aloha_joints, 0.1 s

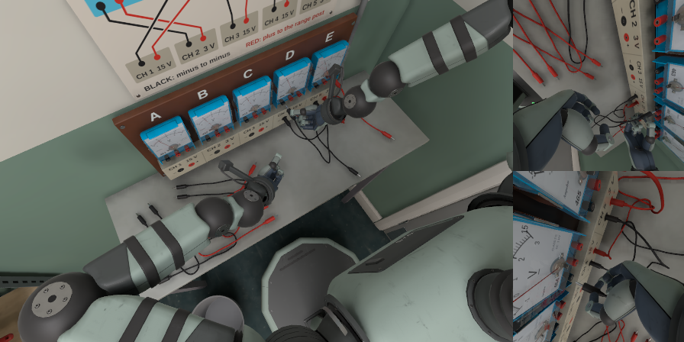R joints 120 28 33 119 14 18 105, 512 -76 140, 58 76 -30, 1 -38 -93, 2, tips 14 28 91, 15 46 92, 6 37 53, -9 36 47. L joints 94 51 63 137 19 27 89, 410 22 167, 48 -88 -6, -2 -8 100, 11, tips 14 -23 90, 15 -56 91, 5 -36 63, -9 -34 55. Torso joints 759. Base. Camera 195 201 762, 33 -18 -93, -49 -87 -1
[1.646, 0.899, 1.100, 2.383, 0.336, 0.470, 1.553, 0.13, 0.014, -0.023, 0.090, 0.015, -0.056, 0.091, 0.005, -0.036, 0.063, -0.009, -0.034, 0.055, 2.095, 0.496, 0.582, 2.081, 0.242, 0.322, 1.838, 0.02, 0.014, 0.028, 0.091, 0.015, 0.046, 0.092, 0.006, 0.037, 0.053, -0.009, 0.036, 0.047, 0.759, 0.000, 0.000, 0.000]

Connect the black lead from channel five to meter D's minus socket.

[1.645, 0.898, 1.100, 2.382, 0.336, 0.470, 1.553, 0.14, 0.014, -0.023, 0.090, 0.014, -0.056, 0.091, 0.005, -0.036, 0.063, -0.009, -0.034, 0.056, 2.072, 0.492, 0.582, 2.054, 0.226, 0.311, 1.827, 0.00, 0.016, 0.037, 0.086, 0.018, 0.039, 0.087, 0.006, 0.037, 0.053, -0.009, 0.035, 0.047, 0.759, 0.000, 0.000, 0.000]
